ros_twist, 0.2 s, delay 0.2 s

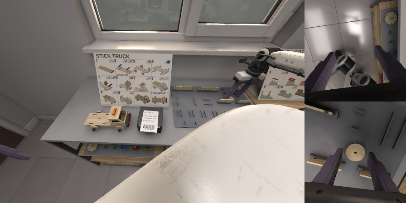R 235 -721 36, 0 1 -100, -47 -88 -1, 55. L 380 280 147, -1 1 -100, 82 -57 -1, 86. Base. Head -33 49. Camera 135 -43 499, 55 -36 -75, -55 -84 0

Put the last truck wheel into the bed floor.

right_twist: {linear: {x: 0.004, y: -0.003, z: -0.042}, angular: {x: -0.04, y: 0.02, z: 0.00}}
right_gripper: {position: 0.055}
left_twist: {linear: {x: 0.000, y: 0.000, z: 0.000}, angular: {x: 0.00, y: 0.00, z: 0.00}}
left_gripper: {position: 0.086}
cmd_vel: {linear: {x: 0.000, y: 0.000}, angular: {z: 0.00}}
head: {pan: 0.00, tilt: 0.00}
